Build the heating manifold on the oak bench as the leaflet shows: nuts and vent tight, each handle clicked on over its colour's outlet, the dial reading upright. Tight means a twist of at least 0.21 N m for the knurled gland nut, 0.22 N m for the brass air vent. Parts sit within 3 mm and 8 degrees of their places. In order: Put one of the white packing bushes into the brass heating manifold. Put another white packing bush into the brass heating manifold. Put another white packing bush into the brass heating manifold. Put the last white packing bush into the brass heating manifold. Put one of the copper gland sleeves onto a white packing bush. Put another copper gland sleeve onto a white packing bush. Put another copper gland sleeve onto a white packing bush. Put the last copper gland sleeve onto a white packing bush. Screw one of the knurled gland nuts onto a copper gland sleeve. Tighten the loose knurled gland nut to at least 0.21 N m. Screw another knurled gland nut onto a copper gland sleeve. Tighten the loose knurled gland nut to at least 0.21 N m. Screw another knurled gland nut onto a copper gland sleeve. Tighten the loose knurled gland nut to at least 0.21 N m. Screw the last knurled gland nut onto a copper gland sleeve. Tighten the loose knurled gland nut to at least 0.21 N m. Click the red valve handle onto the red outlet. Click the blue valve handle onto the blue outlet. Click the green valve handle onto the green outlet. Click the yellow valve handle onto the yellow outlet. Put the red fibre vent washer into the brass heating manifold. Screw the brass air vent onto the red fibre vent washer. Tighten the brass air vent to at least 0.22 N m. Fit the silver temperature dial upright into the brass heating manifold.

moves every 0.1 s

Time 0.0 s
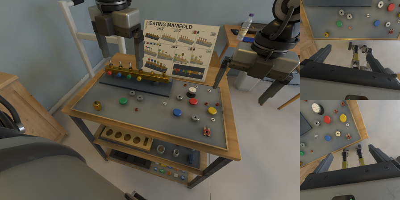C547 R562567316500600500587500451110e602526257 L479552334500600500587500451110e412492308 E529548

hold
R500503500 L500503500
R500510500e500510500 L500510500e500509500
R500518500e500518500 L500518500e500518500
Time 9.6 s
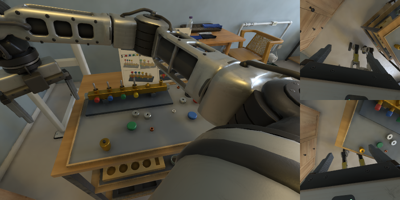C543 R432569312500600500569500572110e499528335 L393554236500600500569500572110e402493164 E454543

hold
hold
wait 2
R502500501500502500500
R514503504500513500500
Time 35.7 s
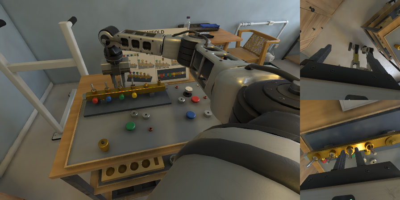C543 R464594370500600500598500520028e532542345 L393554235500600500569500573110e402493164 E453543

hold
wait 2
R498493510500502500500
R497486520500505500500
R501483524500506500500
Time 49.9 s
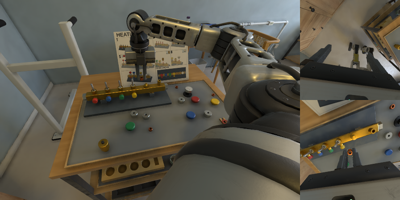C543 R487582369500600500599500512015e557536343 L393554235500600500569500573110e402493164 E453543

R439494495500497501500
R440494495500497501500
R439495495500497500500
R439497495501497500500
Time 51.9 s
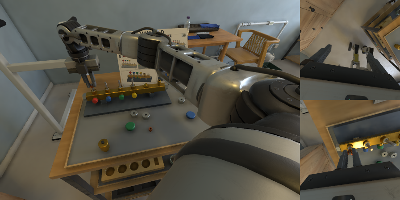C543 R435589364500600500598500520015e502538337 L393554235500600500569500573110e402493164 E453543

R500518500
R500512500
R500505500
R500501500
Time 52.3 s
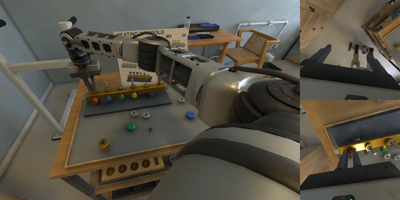C543 R435594365500600500598500520015e502540337 L393554235500600500569500573110e402493164 E453543

hold
hold
hold
R500501500500500500513
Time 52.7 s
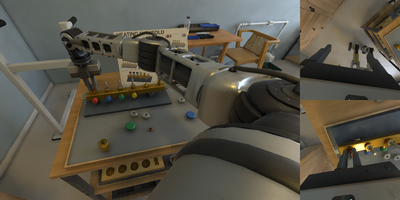C543 R435594365500600500598500520018e502540337 L393554235500600500569500573110e402493164 E453543

hold
R500500500
hold
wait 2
R502493491
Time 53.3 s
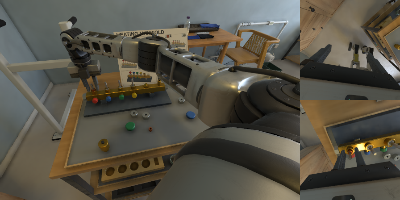C543 R435594364500600500598500520028e502540337 L393554235500600500569500573110e402493164 E453543

R504487481
R508484476
R514486472
R528493469
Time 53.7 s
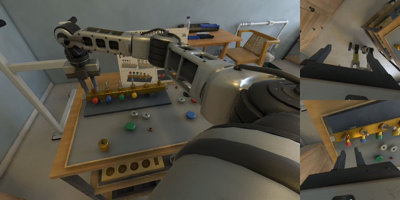C543 R440587353500600501598500521028e509539341 L393554235500600500569500573110e402493164 E453543

R541502466
R549510469
R551516473
R552520476
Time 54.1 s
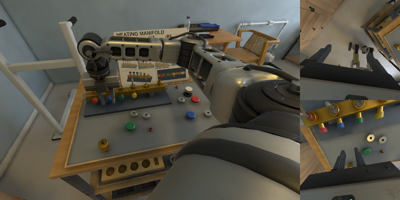C543 R461592340499600501598500520028e531542345 L393554235500600500569500573110e402493164 E453543

R552522478
R552523480
R552525481
R552526482
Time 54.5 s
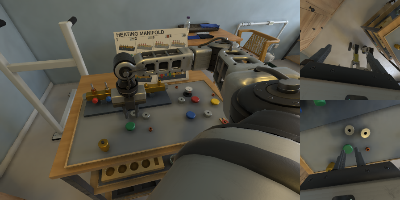C543 R484603331500600501598500520028e553545343 L393554235500600500569500573110e402493164 E453543

R550525484
R539519488
R526513492
R513507496
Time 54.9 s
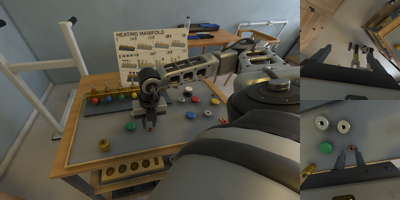C543 R499610326500600500598500520028e569543337 L393554235500600500569500573110e402493164 E453543

hold
hold
hold
R500507501
R501513502
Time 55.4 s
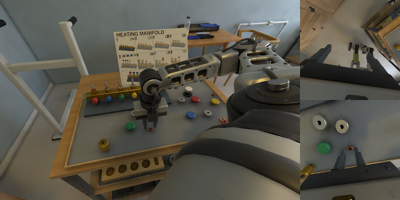C543 R500611326500600500598500520028e570543337 L393554235500600500569500573110e402493164 E453543

R501513501
R500510500
R500507500
hold
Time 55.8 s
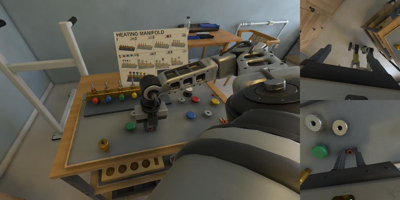C543 R500616326500600500598500520028e569544337 L393554235500600500569500573110e402493164 E453543

hold
R499500500500500500485
hold
hold
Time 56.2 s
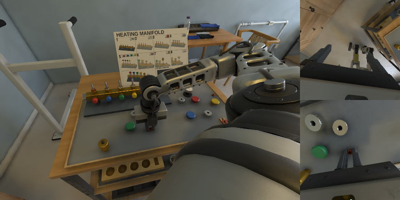C543 R500616326500600500598500520015e569544337 L393554235500600500569500573110e402493164 E453543

hold
hold
R500500500500500500497
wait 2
R495489505
R488477510
R478470518e482493509
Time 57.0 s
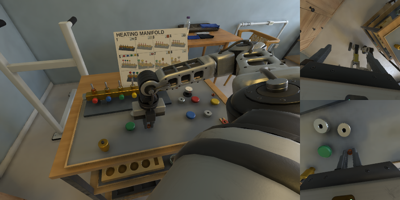C543 R497611329500600500598500520015e568544338 L393554235500600500569500573110e402493164 E453543

R469467526e473494512
R463467530
R462470530
R461472531
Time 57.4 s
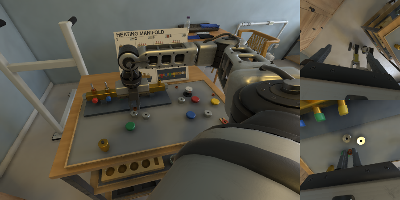C543 R482597341500600500598500520015e554542343 L393554235500600500569500573110e402493164 E453543

R461474532
R460475533
R460476533
R459478534
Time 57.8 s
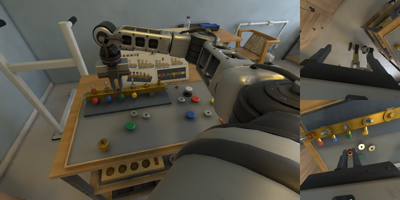C543 R464586355500600499598500520015e535539346 L393554235500600500569500573110e402493164 E453543

R460482533
R468490526
R479498518
R490501510
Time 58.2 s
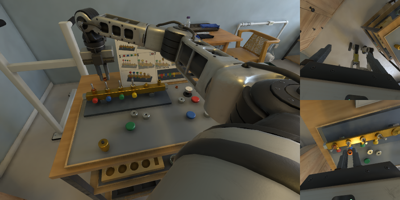C543 R450580367500600499598500520015e518536344 L393554235500600500569500573110e402493164 E453543

hold
hold
hold
hold
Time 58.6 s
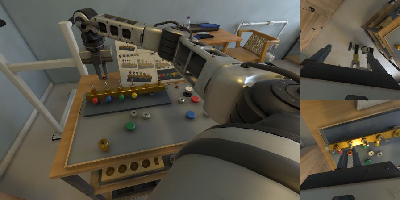C543 R450581367500600500598500520015e517536343 L393554235500600500569500573110e402493164 E453543

R500505500
R499508501
R500509501
R500510500
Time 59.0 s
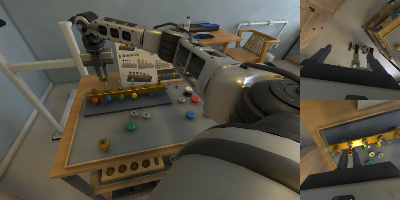C543 R450583368500600500598500520015e517537343 L393554235500600500569500573110e402493164 E453543

R500514500
R500517500
R500519500
R500518500
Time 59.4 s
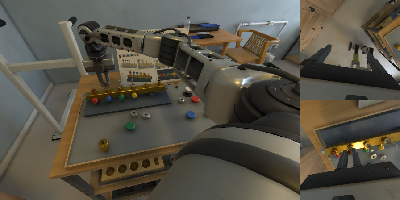C543 R450590368500600500598500520015e517540343 L393554235500600500569500573110e402493164 E453543

R500512500
R500505500
hold
hold
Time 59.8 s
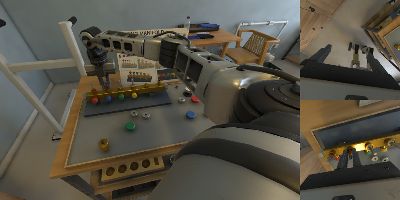C543 R450594368500600500598500520015e517542343 L393554235500600500569500573110e402493164 E453543

hold
R500500500500500500513
hold
hold
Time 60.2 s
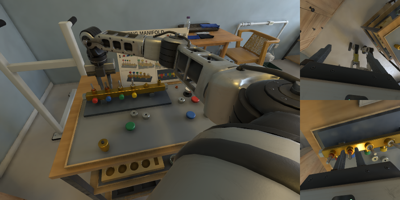C543 R450594368500600500598500520028e517542343 L393554235500600500569500573110e402493164 E453543

hold
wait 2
R498494509
R497487518500501500500
R500483524500502500500
